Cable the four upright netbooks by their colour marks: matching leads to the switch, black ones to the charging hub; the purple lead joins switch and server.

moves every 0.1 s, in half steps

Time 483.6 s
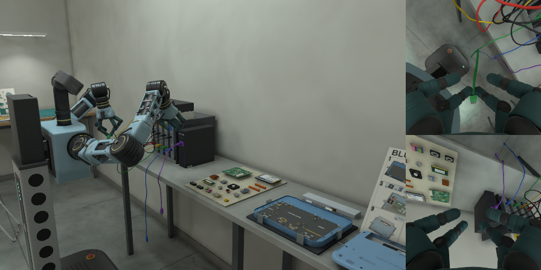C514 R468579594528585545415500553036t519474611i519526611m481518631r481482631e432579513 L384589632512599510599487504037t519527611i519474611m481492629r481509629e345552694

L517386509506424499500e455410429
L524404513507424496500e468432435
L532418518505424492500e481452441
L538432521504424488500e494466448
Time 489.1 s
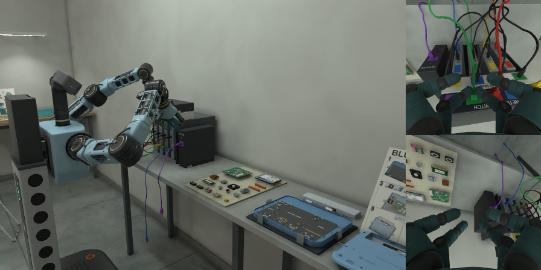C514 R467578593529585545415500553036t519474611i519526611m481518631r481482631e432579514 L440569664521593531440488579037t519527611i519474611m481492628r481510628e361549662

hold
L519506519
L515504517
L505502509
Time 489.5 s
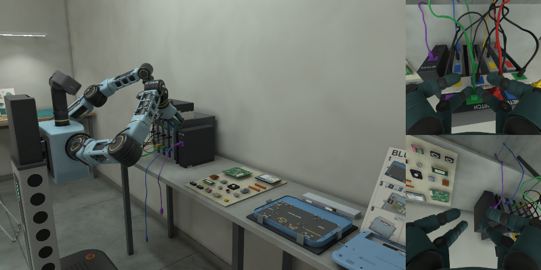C514 R467578593529585545415500553036t519474611i519526611m481518631r481482631e432579514 L440569664521593531440488579037t519527611i519474611m481492628r481510628e362550661

L498500504
L497500502
hold
hold
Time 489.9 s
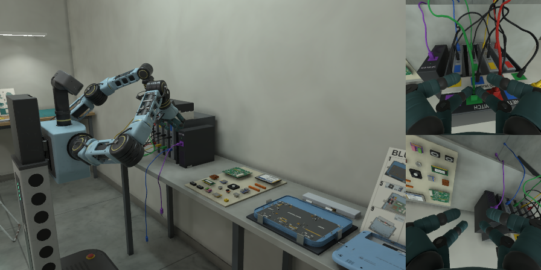C514 R468579594528585545415500553036t519474611i519526611m481518631r481482631e432579514 L440569664521593531440488579037t519527611i519474611m481492628r481510628e360548664

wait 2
Lm500491500r500509500
Lm500491498r500509498
Lm500491498r500509498
Lm500490498r500510498
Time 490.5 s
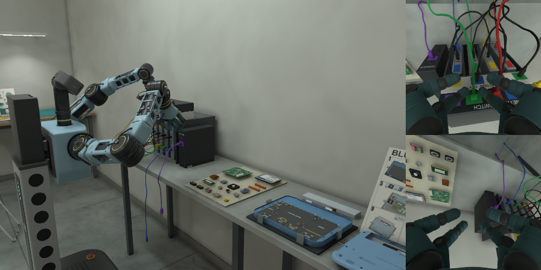C514 R469579594528585545415500553036t519474611i519526611m481518631r481482631e432579514 L441569665521593531440488579037t519527611i519474611m481484626r481518627e360548664

Lm500495502r500504502
Lm500499504r500500504
Lm500502503r500496503
Lm500502503r500497503
